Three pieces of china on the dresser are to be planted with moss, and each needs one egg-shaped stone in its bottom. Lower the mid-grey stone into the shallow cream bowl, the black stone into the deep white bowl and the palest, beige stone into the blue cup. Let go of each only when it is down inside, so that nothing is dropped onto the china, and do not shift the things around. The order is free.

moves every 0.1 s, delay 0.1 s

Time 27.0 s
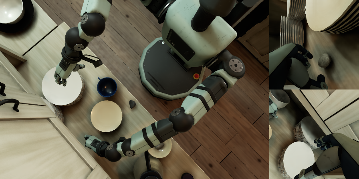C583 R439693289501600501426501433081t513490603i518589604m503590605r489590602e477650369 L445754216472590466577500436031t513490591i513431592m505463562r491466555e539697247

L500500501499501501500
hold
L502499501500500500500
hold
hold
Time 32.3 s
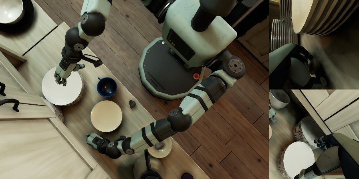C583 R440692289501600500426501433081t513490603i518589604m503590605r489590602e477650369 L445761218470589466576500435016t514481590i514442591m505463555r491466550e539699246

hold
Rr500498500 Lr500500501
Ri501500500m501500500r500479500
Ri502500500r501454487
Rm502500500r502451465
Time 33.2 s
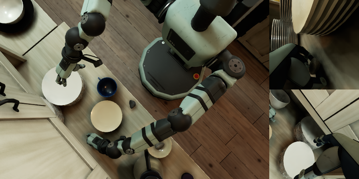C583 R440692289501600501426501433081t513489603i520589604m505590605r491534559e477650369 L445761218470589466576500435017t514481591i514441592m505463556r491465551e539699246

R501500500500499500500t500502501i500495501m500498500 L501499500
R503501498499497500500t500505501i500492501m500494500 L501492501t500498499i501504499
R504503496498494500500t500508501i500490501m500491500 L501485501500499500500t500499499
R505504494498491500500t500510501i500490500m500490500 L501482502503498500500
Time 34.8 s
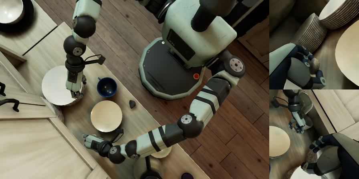C583 R446701276502599490472491404038t513515604i520565605m505565605r491534555e467659373 L448742228479597514595524481017t514481590i514442592m505463557r491465551e548690240

R506506492497489500500 L506492511516491498500
R506505492497489500500 L505492512516490498500
R506505493497489501500 L506492513516490498500
R506506492497489501500 L506492513516491498500
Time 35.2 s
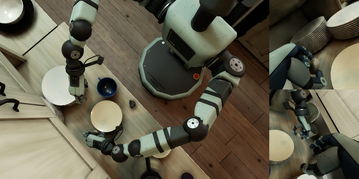C583 R448704273504599487486487402040t513513604i520566606m505566605r491534556e465661372 L449739233478592532597523498017t514481590i514442592m505463557r491465551e551689238

R506506492498489500500 L506493513516491498500
R505506492498489500500 L506494513516490498500
R505506492497489500500 L506495513516490498500
R506506492497489501500 L506494513516491498500
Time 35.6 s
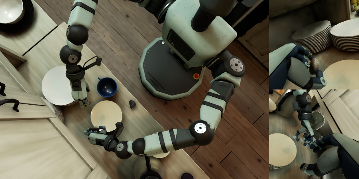C583 R450707268506598483505483402040t513513604i520566606m505566605r491534556e462665370 L452736240475582552597517520017t514481590i514442592m505463557r491465551e558689234

R506506492498489501500 L506494513516491498500
R506506492498489500500 L506494513516490497500
R505506492497489500500 L506495513516490497500
R505506493497489501500 L506495514515490498500e510508493
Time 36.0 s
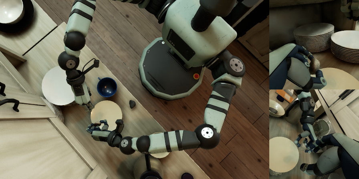C583 R452710264508598481521480404040t513513604i520566606m505566605r491534556e461668366 L454734245469569566593506537017t514481590i514442592m505463557r491465551e563690231

R505506493498489501500 L506495514515491498500e510510493
R506506492498489500500 L506495514516491497500
R506506492497489500500 L506495513515490497500
R505507493498490500500 L506496513514491498500
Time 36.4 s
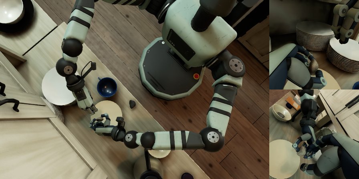C583 R454713261511597479537476410040t513513604i520566606m505566605r491534556e459671361 L456731251461554575586493550015t514481590i515443591m505463557r491465551e568693228

R505506494498490501500 L505496512513492498500t500498500i500503499
R505506494498491501500 L505496510511493498500
R504505495498493500500 L504497507507495499500t500498500
R503504497499495500500 L502498504503498500500i500503499
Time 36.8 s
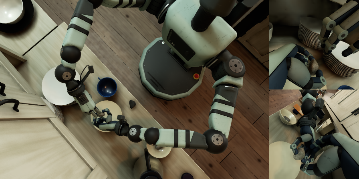C583 R456715258513597478548475416040t513513604i520566606m505566605r491534556e459673357 L457730255455543578581483556015t514480591i514444591m505463557r491465551e570695227

R502502499499496500500
hold
R501500500 L501500501500500500500
hold
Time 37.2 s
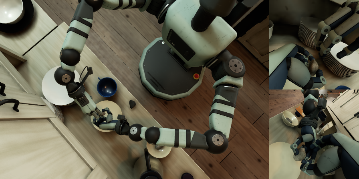C583 R456716257514596478552474418040t513513604i520566606m505566605r491534556e459675355 L457729256454542578580482557014t514480591i514444591m505463557r491465551e571695227

hold
L501499500
hold
R502499502
hold
R501498502
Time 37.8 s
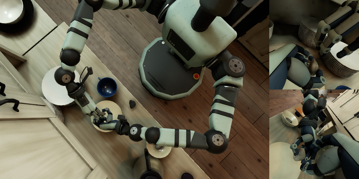C583 R457716257514596478552474418040t513513604i520566606m505566605r491534556e459675355 L457730255454542578580482557014t514480591i514444591m505463557r491465551e571695226

hold
hold
R501500501501501500500
R503501499502504501500
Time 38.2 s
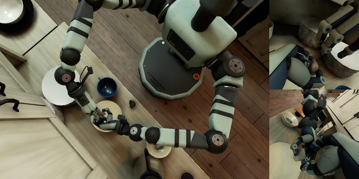C583 R457716257514597478551474418040t513513604i520566606m505566605r491534556e459674356 L457730255454542578580482557014t514480591i514444591m505463557r491465551e571695226

R506502496504508501500
R507503494506512501500 L501499501
R507504493507514502500
R507504493507513502500e507495489
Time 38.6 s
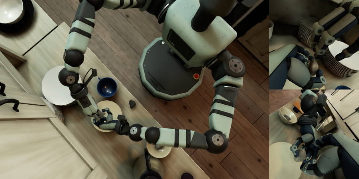C583 R458717256511598482542479412040t513513604i520566606m505566605r491534556e461672354 L457730256454542578580482557014t514480591i514444591m505463557r491465551e571695226

R506503494506512501500
R505502496505509501500
R504501498503506501500
R502500499501504501500
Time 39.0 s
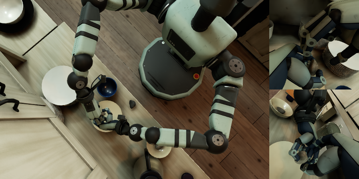C583 R460719253507599490527489404040t513513604i520566606m505566605r491534556e464669351 L457730255454542578580482557014t514480591i514444591m505463557r491465551e571695226

hold
hold
hold
R502504500t500503500i500497499m500497500
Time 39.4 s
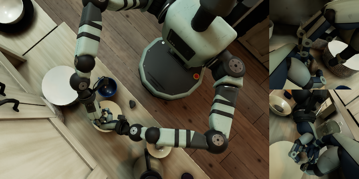C583 R461719253505599491523490403040t513513604i520566606m505566605r491534556e464669350 L457730256454542578580482557014t514480591i514444591m505463557r491465551e571695226

R503509499500499500500t500504500m500499500r500500499
R503511499t500501500i500499500r501500500
R502510500t500501500m500499500r501500500
R501506501t500505500i500498500m500497500r500500499
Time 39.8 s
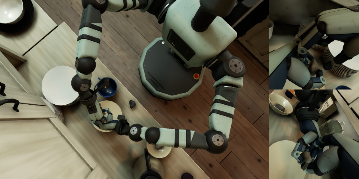C583 R461723252506599491524490403035t513516604i520563605m505564605r492534555e463670350 L457730255454542578580481557014t514480591i514444591m505463557r491465551e571695226

R501503501t500501500i500499500m500499500r499500500 Lt500497498i501504499m500500499r500500499
Rt500502500i500499500m500499500 Lt500496498
Rr500500501 Lt500496498i501505499m500500498r500499499
Rt500504500i500496500m500496500 Lr500499499
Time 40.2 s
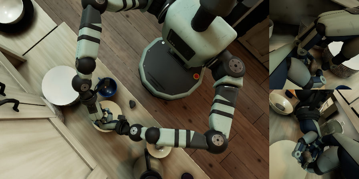C583 R461723252506599490524489404031t513518604i520562605m505562605r491534555e463671350 L457730256454542579580482556013t515479591i515446591m505462556r491465550e571695226

Lr500499499
Rt500504500i500496500m500496500 Lm501500499
Rt500504500i500497500m500496500 Lr500500499
Rt500504500i500497500m500496500 Li500501500
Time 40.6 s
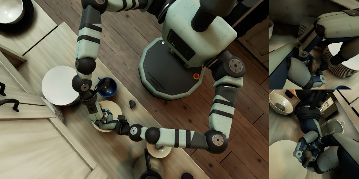C583 R461724252506599491524490403022t512522604i519556605m505557605r492534556e463671350 L457730255454542579580482557011t515478590i515448591m505462554r491464549e571695226

Rt500504500i500498501m500496501 Lt499498499
Rt500504500i500497501m500496501
Rt500505500i500497500m500495500 Li500501499
Rt501506500i500499500m500494500
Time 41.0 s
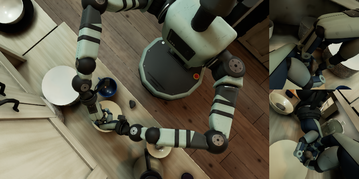C583 R461724252506599491524490403016t512524605i520553605m505553606r492534556e463671350 L457730255454542579580482556011t514477591i515448591m506461554r491464548e571695226

Rt501507500i500501500m500499500
Rt501508499m500500499
Rt501510499
Rt501510499 Lt501498499
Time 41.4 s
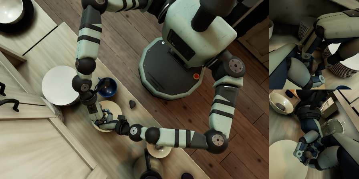C583 R461724252505599491524490403014t512526606i520553605m505552606r492534556e463671350 L457730255454542578580482557010t513477591i515447591m506461554r491464548e571695226

Rt501510499
Rt501509498i500498500m500497499
Rt502512496i500496499m500495498r500500498
Rt502514495i500495499m500494498
Rr500500497
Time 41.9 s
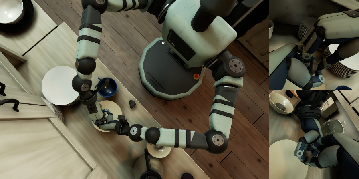C583 R461724252505599491524490403013t511527606i520553605m506553606r492534555e463671350 L457730255454542579580482556010t513476590i515447591m506462554r491464548e571695226

Ri499496499
Rr500500498
Rr500500498 Lt502499499
Rr500500498
Rt502511497i500497499m499496498
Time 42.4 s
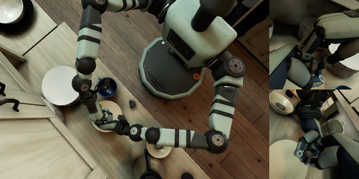C583 R461724252505599491524490403013t511527606i520553605m506552606r492534551e463671350 L457730255454542578580482557010t514476590i515447591m506462554r491464548e571695226

Rt501504499i500499499m500499499r500500501
Rt500499500i500501500m500501500
hold
Rt500499500i500501500m500501500
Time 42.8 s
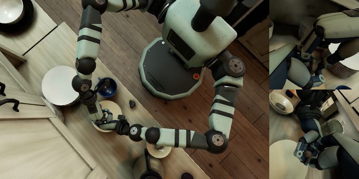C583 R461724252505599491524490403015t511526606i520553605m506553606r492534552e463671349 L457730255454542578580482557010t514476590i515447591m506462554r491464548e571695226

Ri500502500m500501500 Li500501500
Rt501497500i500504500m500503500
Rt502492499i500509501m500506500r500500501
Rt502488499i500514501m500509500r500500502 Lt501496498i500504499
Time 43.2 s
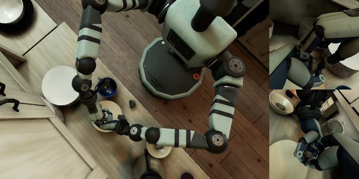C583 R461724252505599491524490403018t510525605i520555605m506555606r492534552e463671349 L457730256454542578580482557010t514476591i515447591m506462554r491464548e571695226

Rt503487498i500517500m500509500r500500503
Ri500517500m500505500
Rt500499500i500516500 Li501504499
R500499500t499503501i500514500m500499500r500500501 Lt499496499
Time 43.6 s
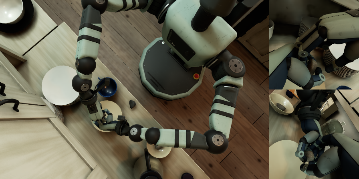C583 R461724252506599491524490404040t513512604i520564604m506564606r492534555e463671350 L457730255454542579580482557008t516475590i515450591m505461553r491464548e571695226

R500491501m500498500
R499481502t500498500i500515499m500503499 Lt499496499i500503499
R499476503t500495500i500506500m500506500
R499476505500501500500i500497501 Lt500497499i500502499m500501502r500500501
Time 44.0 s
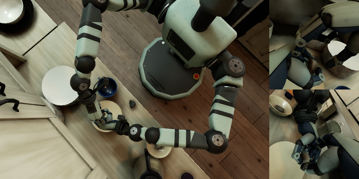C583 R461717252506599491524490403048t513512605i520580604m506567605r492534555e465668350 L457729256454542579581482556006t515475591i515452591m506462553r491464548e571695226

R498484511501504500500i500492501
R496492518501508500500i500492501
R495497526502513500500i500494500 Lm500501502r500501501
R494499533503516500500 L501500501499499499500
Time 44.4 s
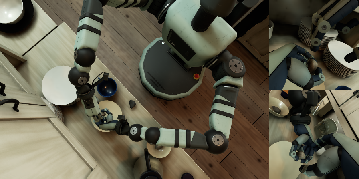C583 R460713258505600492516491402048t512510605i520572605m506569605r492534555e466665354 L457730255454542578580482557006t515475591i515452591m506462554r491464549e571695226

R494499536503517501500e497495531 L506501500497497495500
R494500537503518501500 L512502498495495491500
R494500537503518501500 L516503497493494488500
R494500536503517501500 L518505496491493487500
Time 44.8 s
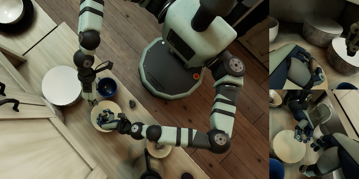C583 R456713275502600496486496401047t512510605i520569605m506569605r492534555e465662371 L461731254455552572574477563006t515475591i515452591m506463554r491465550e572689227

R494499534503516500500 L519505496491492486500t499496498
R494500531503515500500 L519505496491492486500
R495500524502512500500 L518504496491492486500m500500501r500499499
R497499517502508500500 L517505496491492485500t500495498
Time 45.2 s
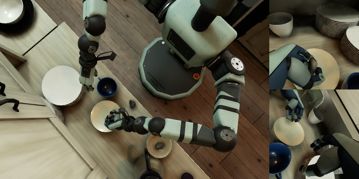C583 R453713287501600499467499406047t512510605i520569605m506569605r492534555e466660379 L468734252459568560563473573006t515475591i515452591m506463554r491465550e573682230

R499499509501505500500 L517506495491492485500
R501500503 L518505496491492486500
L518506496491492486500t499496498e487487513
L517506496491492486500
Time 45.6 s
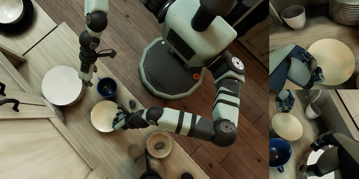C583 R453713290501600500461500408047t512510605i520569605m506569605r492534555e467660382 L476737249468583546547472584005t516475591i515452591m506462554r491464549e569673235

L517507496491492486500
L517508496491492485500m500500501
L516510496492492485500t499497498
L515510496492492486500e478492521
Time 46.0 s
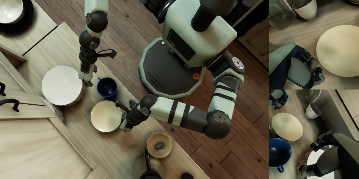C583 R453713290501600500461500408047t512510605i520569605m506569605r492534555e467660382 L484742246484594529528476593006t515475591i515452591m506462554r491464549e560668244

L516512496491492486500m500501502r500500501e478491525
L516512496491492486500e476492528
R501499501 L516511496491492486500e475495529
L516511495491493486500e475498529
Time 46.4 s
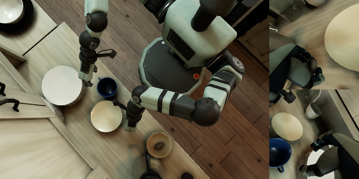C583 R453713290501600500461500408047t512510605i520569605m506569605r492534555e467660382 L490746244499599517514483598006t515475591i515452592m506463554r491464550e553665252

L515512495491493486500e474502529
L515513495491492486500e473506530
L514511496492492488500e476508528
L511510497494494490500e480509525
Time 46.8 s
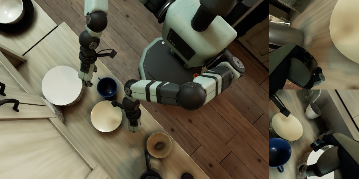C583 R453713290501600500461500408047t512510605i520569605m506569605r492534555e467660382 L497752241518598505500495600006t515475591i515451592m506463554r491464550e543665265

L508513498496497494500e485509517
L505514499498499497500e490509507
L503509499
hold
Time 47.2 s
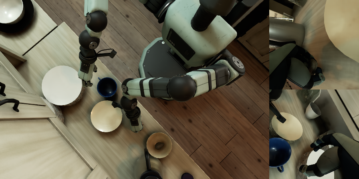C583 R453713290501600500461500408047t512510605i520569605m506569605r492534555e467660382 L500757240526596501496500600006t515475591i515451592m506463554r491464550e536668272

L501500500
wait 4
R502499499 L501500499
hold
hold
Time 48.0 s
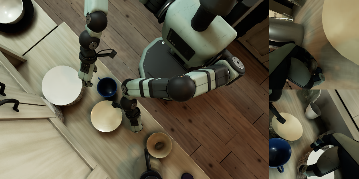C583 R453713290501600500461500408047t512510605i520569605m506569605r492534555e467660382 L500758240526596501496500600006t515475591i515451592m506463554r491464550e536669272

hold
hold
L502501500
L502504500
